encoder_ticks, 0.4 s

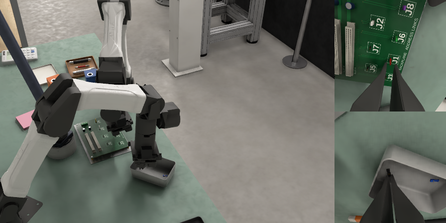R joints 54 36 77 77 100 109, 285 25 29, 3 -24 -97, 82 57 -11, 4. L joints 63 -4 125 59 91 25, 137 113 48, 2 1 -100, 62 79 2, 12. Camera 720 -691 916, -34 70 -63, 90 44 0
2657,2460,2926,2922,3183,3286,4,2767,2001,3475,2717,3083,2332,12

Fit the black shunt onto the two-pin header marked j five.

2600,2378,2918,2930,3092,3314,2,2707,1926,3452,2711,3015,2447,12
